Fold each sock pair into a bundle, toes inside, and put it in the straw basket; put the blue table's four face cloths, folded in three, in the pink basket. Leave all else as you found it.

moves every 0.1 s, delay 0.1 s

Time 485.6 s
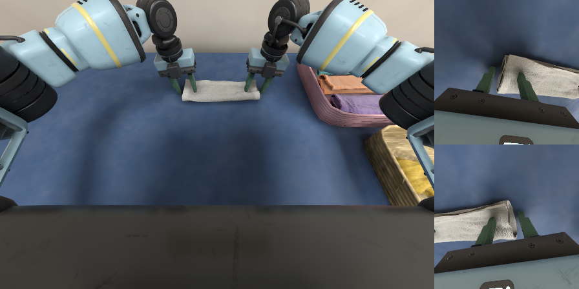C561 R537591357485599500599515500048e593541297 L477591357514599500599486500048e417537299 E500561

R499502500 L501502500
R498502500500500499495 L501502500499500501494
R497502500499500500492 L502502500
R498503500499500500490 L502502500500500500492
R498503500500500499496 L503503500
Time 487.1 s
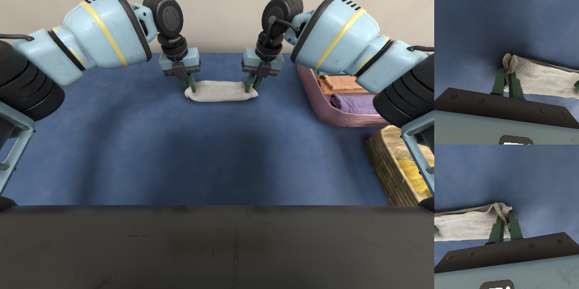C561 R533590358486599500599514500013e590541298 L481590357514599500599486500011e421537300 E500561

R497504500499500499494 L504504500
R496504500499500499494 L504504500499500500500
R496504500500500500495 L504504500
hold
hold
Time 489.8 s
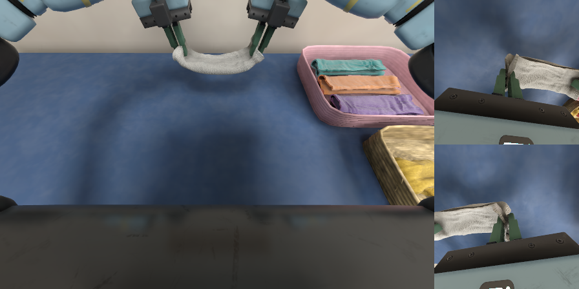C561 R531557356482598504598518500010e588525298 L480557356517598504599483500007e419521298 E500561

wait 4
B500499500
B500497500
B500494500
B500490500
B500487500
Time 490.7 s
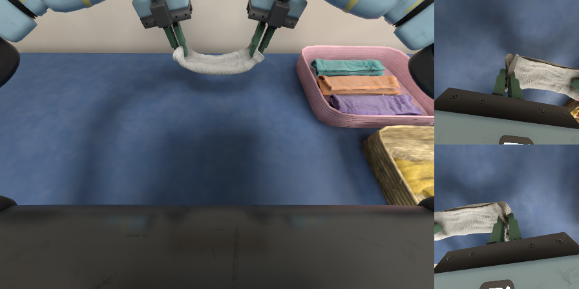C561 R531558356482598503598518500010e589525298 L480558356517598504599483500007e420521298 E500561

B500485500
B500483500
B500481500
B500479500
B500476500
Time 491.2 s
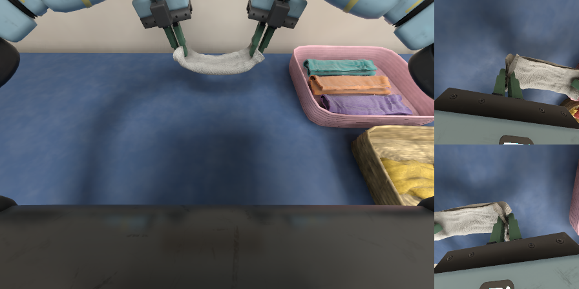C561 R531558356482598503598518500010e588525298 L480558356517599504599483500007e420521298 E500561

B501474500
B501472500
R501500500 B500470500
B500468500
B500467500
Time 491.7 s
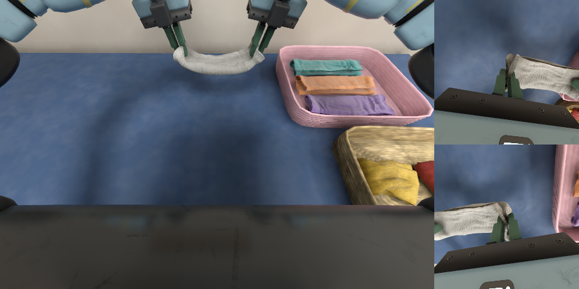C561 R531558356482598503598518500010e589525298 L480558356517599503599483500007e420521298 E500561

B500465500
L500500501 B500464501
B501463501
B501462500
B500461500
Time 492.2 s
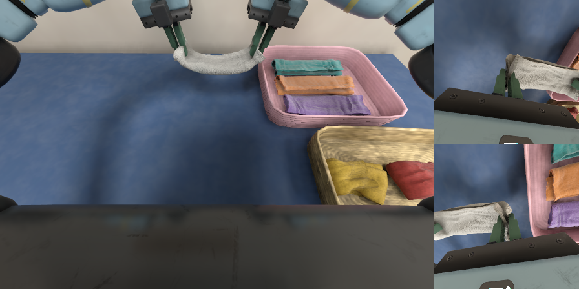C561 R531557356482598504598518500010e588525298 L480557356517599503599483500007e420521298 E500561

B500460500
B500460500
B500460500
B500460500
B501460500
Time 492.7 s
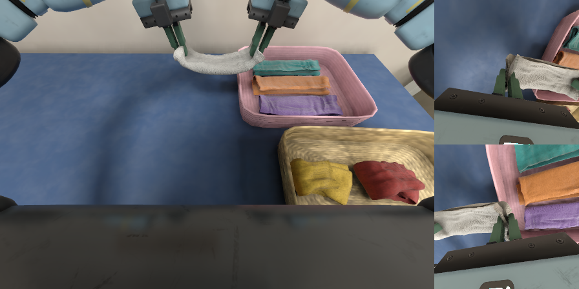C561 R531558356482598503598518500010e588525298 L480557356517599503599483500007e420521298 E500561

B501460500
B500460500
B500461500
B500462500
B500464500
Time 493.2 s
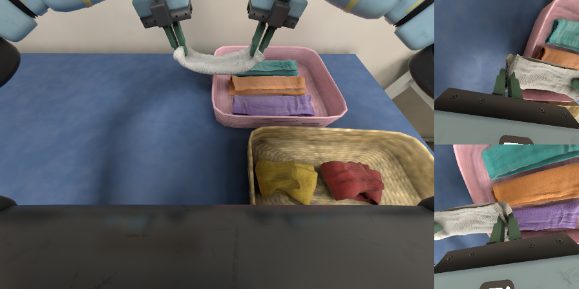C561 R531558356482598503598518500010e588525298 L480557356517599503599483500007e420521298 E500561

B501465500
B501466500
B500467500
B500469500
B500471500
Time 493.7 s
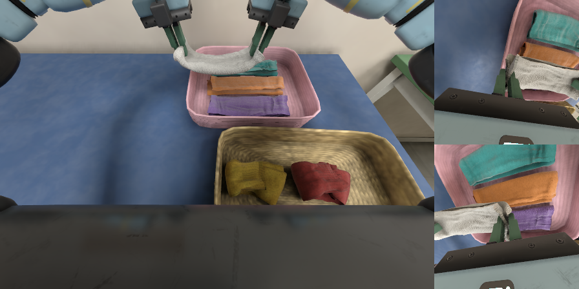C561 R531558356482598503598518500010e588525298 L480558356517599503599483500007e420521298 E500561

B500473500
L500500500500500499500 B500474501
B500477501
B500479500
L499500500 B501482499
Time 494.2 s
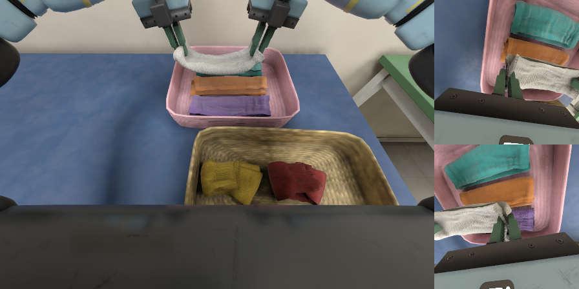C561 R531558356482598503598518500010e588525298 L480557356517598504598483500007e419521298 E500561

B501484500
B500487500
B500489500
B500492500
B500494500
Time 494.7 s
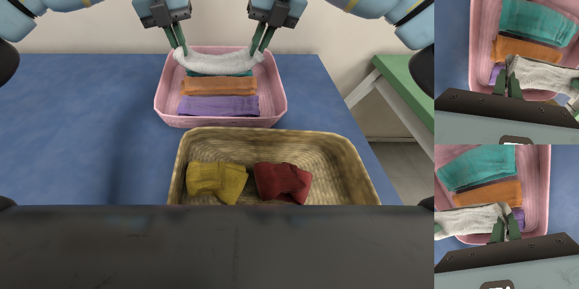C561 R531558356482598503598518500010e588525298 L480557356517598504598483500007e419521298 E500561

hold
hold
hold
R498506504501500501500 L497506504501500499500
R497512508 L496512508
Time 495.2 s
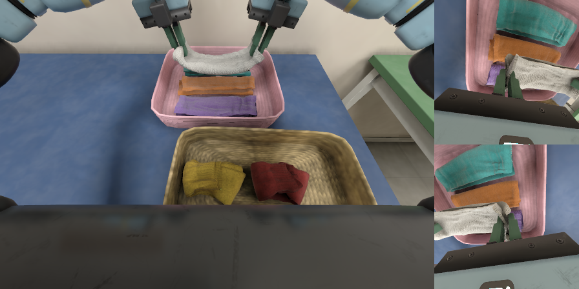C561 R531557356482598503598518500010e589525298 L480557356518598504598482500007e419521298 E500561

R497516510502500502500 L496516510502500498500
R496516509 L496516509502500498500
R497515507502500501500 L497516506502500498500
R497515505501500501500 L498515505
R499517504501500501500 L498516505
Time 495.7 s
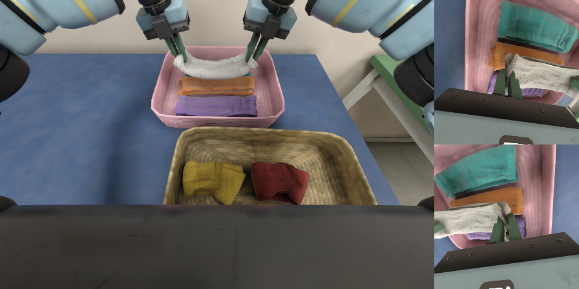C561 R529565360480598506598520501010e587529299 L478565360520598506598480499007e417526298 E500561

R499518504 L499517505
R499518503 L499518503
R499517501 L499518501
R500517500 L499517501
R500517500 L500517500
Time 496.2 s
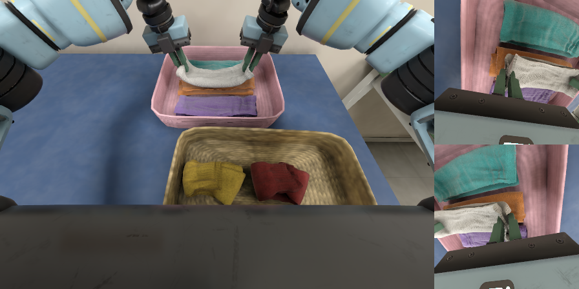C561 R528574362479598507598521501010e587534299 L477574362521598507598479499007e417531299 E500561

R500517500 L501518500e499506500
R500516500 L500517500e498505499
R500511500 L500510500
hold
hold
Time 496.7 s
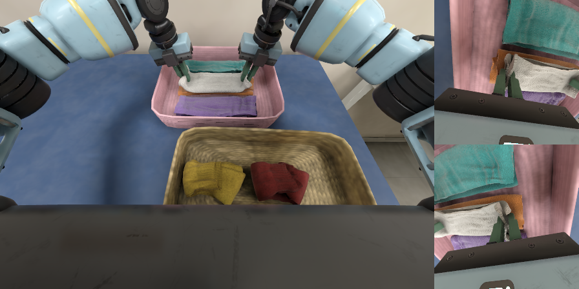C561 R528583362479598507598521501010e588538299 L477583362521598507598479499007e416535299 E500561

hold
R501500500500500500510 L499501500500500500504
R502501500500500500511 L498501500500500500515
R504501500 L497501500
R505501501500500500511 L496500500500500500510
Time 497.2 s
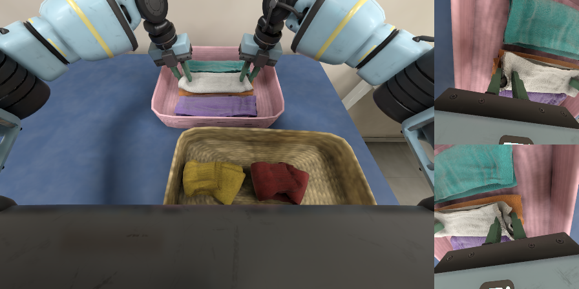C561 R529583362479598507598521501021e588538299 L476583362521598507598479499022e416535299 E500561

R505500501 L495500500
R506500500 L494500500500500500503
R508499500 L492500499
R509499500500500500503 L490499499
R510497500 L490497500
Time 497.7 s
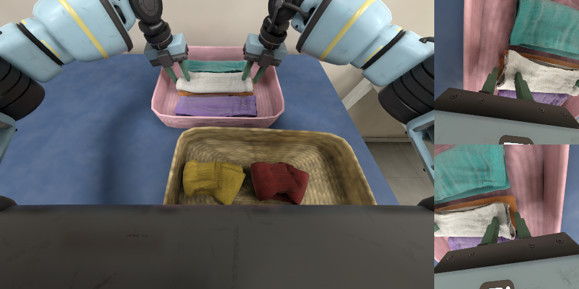C561 R533583362479598507598521501035e590538298 L473583362521598507598479499035e414535298 E500561

R510495500 L490495500
R507491499 L493491500
R503487498 L497487499500500500503
R501480499 L499480499
R500474499500500500504 L500475498500500500503
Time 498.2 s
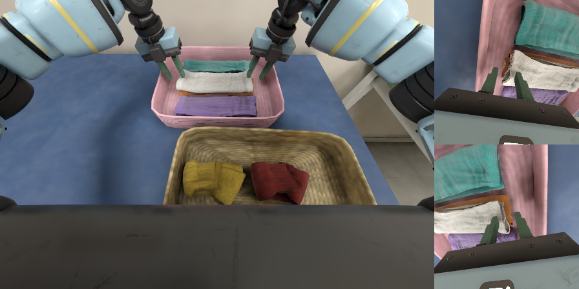C561 R536578362479598507598521501035e593537297 L469578362521598507598479499038e411534297 E500561

R500473497 L500473497
R501475495500500499504 L499474496500500500504e499485499
R502477491499500498500 L499477493500500501500e498483498
R502478487499500498504 L498479489500500503504e496488497
R503479481499500498500 L497479485500500503500e492489495
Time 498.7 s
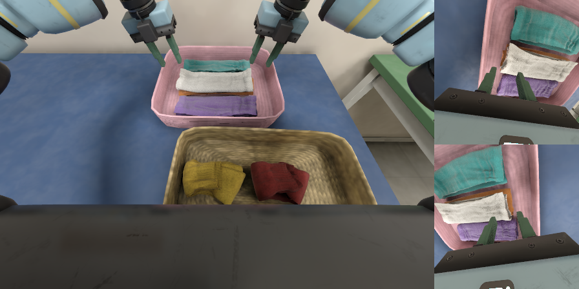C561 R537565359481598507598519501047e593531297 L469565359520598507598480499047e411527296 E500561

R505483474498500497504 L496483481499500503504
R505478469499500497500 L497479477500500502500
R506482464499500497504 L496482473500500503505
R506483459499500498500e521491489 L495482470500500503500
R507483456499500498505e523490487 L495483467499500502504
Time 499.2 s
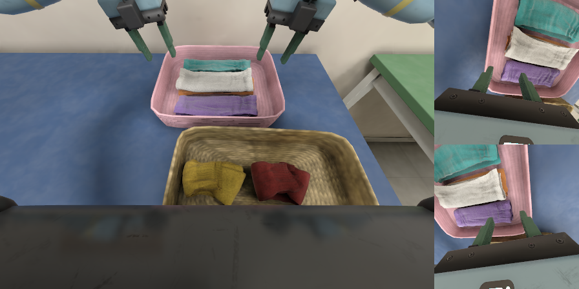C561 R539554342486599505599514500055e601525293 L467554347514599508599486499056e405520293 E500561

R507484451498500497500e522487485 L495484464499500502500
R507486452498500497500e521484484 L495486465500500503500
R505491469e514486488 L497491478
R502497489 L499497492
hold
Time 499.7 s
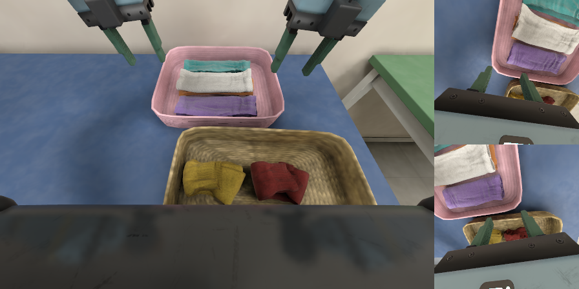C561 R542547322490599505599510500060e612519286 L465547332510599508599490499060e397517288 E500561

L500501501499500500500
hold
hold
L501500500
L501500501
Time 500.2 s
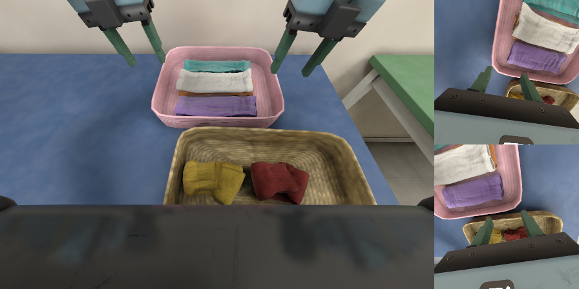C561 R542548322490599504599510500060e612518286 L465548332510599507599490499060e397517288 E500561

L501499500
hold
hold
hold
hold
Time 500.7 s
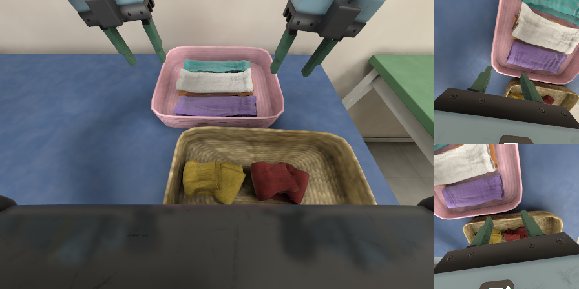C561 R542548322490599504599510500060e612518286 L465547332510599507599490499060e397516288 E500561

hold
hold
hold
hold
hold
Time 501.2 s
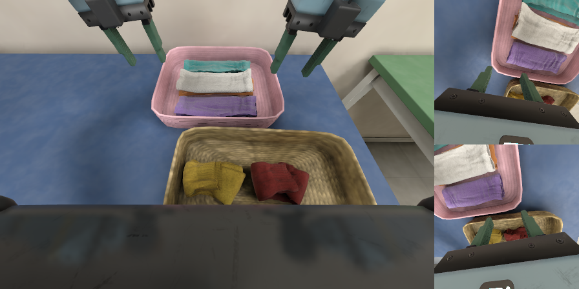C561 R542548322490599504599510500060e612518286 L465547332510599507599490499060e397516288 E500561

done
